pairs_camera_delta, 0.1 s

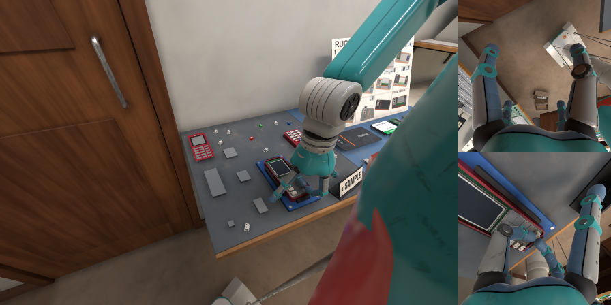R 182 86 399, 9 80 59, 35 53 -77, 2, tips 0 -7 111, 91 0 113, 0 8 111, -91 0 113. L -407 -55 7, 0 73 68, 71 -48 52, 126, tips 0 73 123, 73 0 123, 0 -73 123, -73 0 123. Base. Head -45 43. Camera 1164, 0 -73 -68

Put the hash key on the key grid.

R: position x=-1 y=-1 z=+1 rotation rx=+0.0 ry=+0.0 rz=+0.0 grip=-2 thumb thumb_x=+0 thumb_y=+0 thumb_z=-1 index index_x=+1 index_y=+0 index_z=-1 middle middle_x=+0 middle_y=-2 middle_z=-1 ring ring_x=-1 ring_y=+0 ring_z=-1 | L: position x=+0 y=+0 z=+0 | base forward=+0 left=+0 turn_left=+0.0
